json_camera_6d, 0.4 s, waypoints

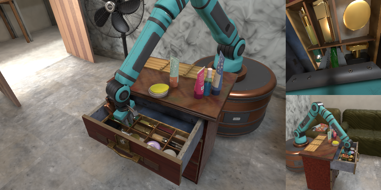R -70 143 941, 16 72 68, -54 64 -55, 23. Camera 1152, -8 -80 -59
{"arm": {"position": [-0.070, 0.143, 0.941], "rotation": [0.827, 0.277, -0.489, -0.539, 0.637, -0.552], "gripper": 0.023}}

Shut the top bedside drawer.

{"arm": {"position": [-0.075, 0.116, 0.917], "rotation": [0.827, 0.277, -0.489, -0.539, 0.637, -0.551], "gripper": 0.023}}
